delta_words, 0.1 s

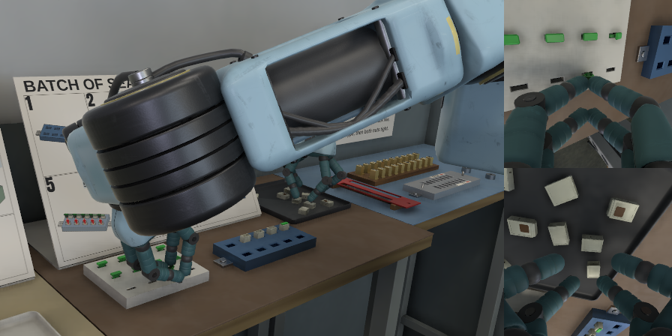R 142 356 1088, -9 98 -19, 90 0 -43, 37, tips 19 -26 111, 19 27 111, -19 17 131, -19 -17 131. L -83 351 703, 36 87 34, 63 -50 59, 0, tips 19 7 131, 19 -7 131, -19 -6 130, -19 6 130. Base. Camera 394, 2 27 96, 100 -8 0

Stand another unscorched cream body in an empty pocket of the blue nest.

R right 0 close 1t500500500i500499499m500500500r500500500 L left 2 up 11 near 2 tipaway 0t500491496i500513493m500511495r500489495 B500500500
